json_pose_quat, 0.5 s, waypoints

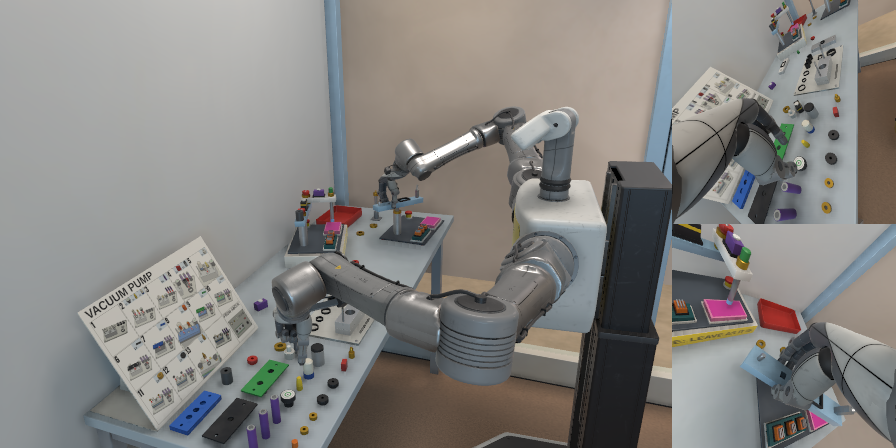R 561 -545 941, -4 -2 -100, 73 -68 -1, 28, tips 15 28 134, 25 72 135, 8 73 135, -11 46 60. L 545 377 932, 0 0 -100, -59 81 0, 18, tips 15 -27 134, 17 -75 135, 7 -47 80, -11 -44 71. Base. Camera 145 1240 1583, 31 -88 -36, -95 -31 -5
{"right": {"position": [0.561, -0.545, 0.941], "rotation": [0.002, 0.916, 0.401, -0.020], "gripper": 0.028, "thumb": [0.015, 0.028, 0.134], "index": [0.025, 0.072, 0.135], "middle": [0.008, 0.073, 0.135], "ring": [-0.011, 0.046, 0.060]}, "left": {"position": [0.545, 0.377, 0.932], "rotation": [0.002, -0.309, 0.951, 0.000], "gripper": 0.018, "thumb": [0.015, -0.027, 0.134], "index": [0.017, -0.075, 0.135], "middle": [0.007, -0.047, 0.080], "ring": [-0.011, -0.044, 0.071]}, "base": [0.000, 0.000, 0.000]}

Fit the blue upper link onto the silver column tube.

{"right": {"position": [0.556, -0.621, 0.961], "rotation": [0.014, 0.785, 0.619, -0.029], "gripper": 0.013, "thumb": [0.019, 0.064, 0.119], "index": [0.024, 0.054, 0.129], "middle": [0.006, 0.055, 0.127]}, "left": {"index": [0.017, -0.075, 0.136]}, "base": [0.000, 0.001, 0.000]}
